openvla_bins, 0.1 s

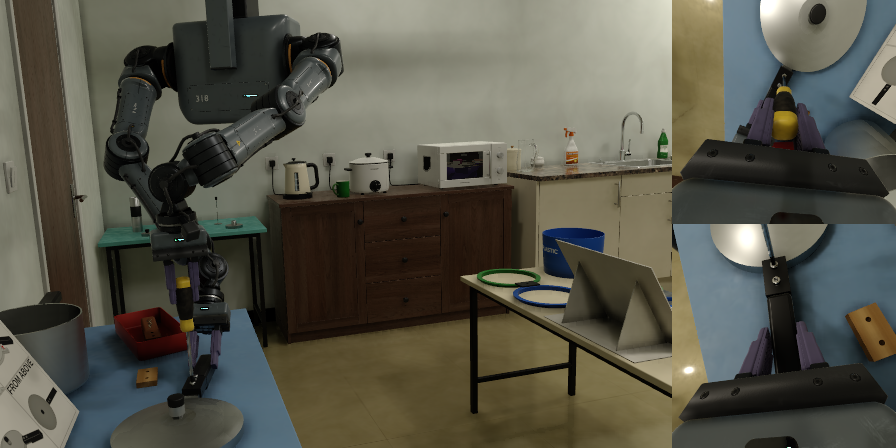R -272 283 1230, 5 84 -53, -100 4 -2, 34. L -279 130 1099, 5 98 18, -95 10 -31, 29. Base. Camera 513, -4 -98 -17

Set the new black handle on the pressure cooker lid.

128 128 128 128 128 128 0 127 125 127 126 85 121 0 128 128 128
